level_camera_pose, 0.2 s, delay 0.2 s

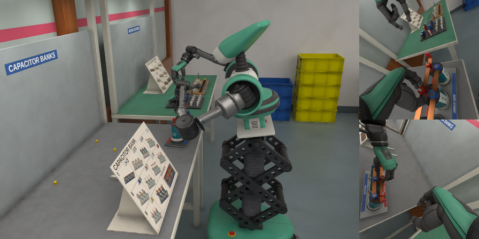R -21 503 1985, -2 100 -1, -86 -2 -50, 17, tips 15 25 124, 15 69 126, 6 44 74, -10 40 66, -21 39 59. L -20 628 1767, 0 100 1, 39 1 -92, 24, tips 16 -27 124, 24 -67 125, 6 -67 125, -10 -41 62, -22 -41 55. Base. Camera 784, -1 36 93, 100 3 0
R495626746498600499414498450017t500500500i500500500m500500500r500500500l500500500 L495657692500600501539501408024t500500500i500500500m500500500r500500500l500500500 B500500500

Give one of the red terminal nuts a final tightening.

Rl500501500 L495650692500600501544501410026t500501500m500499500r500501503l501501502
